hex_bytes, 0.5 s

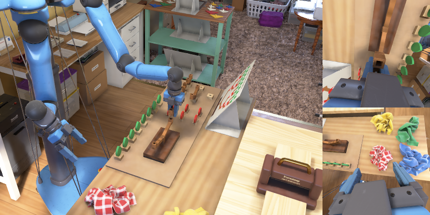R -302 937 1000, 62 78 -9, -14 0 -99, 94. L 88 1034 1384, 0 100 0, -92 0 39, 19. Base. Camera 1204, 2 59 81, 100 -3 0

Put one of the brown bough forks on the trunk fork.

80080080080080080000081B8D68ED80781B81CFFF800800800
